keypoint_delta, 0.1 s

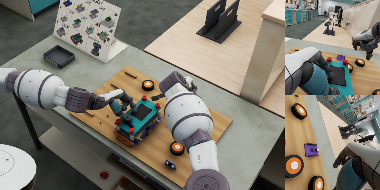R 217 1025 940, 50 87 -5, 14 -2 99, 49, tips 21 11 154, 21 105 155, 8 54 93. L -52 1019 864, 63 75 -20, -32 2 -95, 15, tips 22 -33 153, 23 -84 154, 9 -54 93. Base. Camera 1905, 0 72 69, 100 0 0

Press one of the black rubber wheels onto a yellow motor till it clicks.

R520532500517490493516491502i500500500m500500500 L503512504494501491497502502t499500500i496490501m500500500 B500500500
